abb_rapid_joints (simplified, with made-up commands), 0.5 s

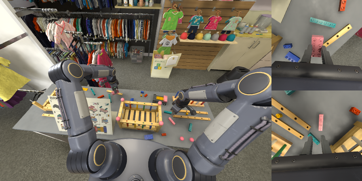R joints -2 28 -11 118 -27 34 -28, 392 -254 112, 0 0 -100, -69 73 0, 22. L joints 7 47 5 82 -30 54 -42, 552 246 112, 0 1 -100, 84 55 0, 25. Torso joints 541. Base. Camera 48 8 769, 62 6 -78, 10 -100 0
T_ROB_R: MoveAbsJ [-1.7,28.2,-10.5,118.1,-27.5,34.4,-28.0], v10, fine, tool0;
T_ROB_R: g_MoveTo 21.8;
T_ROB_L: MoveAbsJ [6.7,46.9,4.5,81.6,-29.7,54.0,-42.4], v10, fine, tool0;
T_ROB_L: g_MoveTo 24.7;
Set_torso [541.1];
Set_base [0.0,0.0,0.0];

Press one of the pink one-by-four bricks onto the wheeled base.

T_ROB_R: MoveAbsJ [-1.6,35.4,-16.5,123.6,-30.7,20.6,-19.8], v150, fine, tool0;
T_ROB_L: MoveAbsJ [-10.8,54.5,0.6,77.5,-25.1,54.8,-11.1], v300, fine, tool0;
T_ROB_L: g_MoveTo 12.8;
Set_base [0.0,-0.1,0.0];
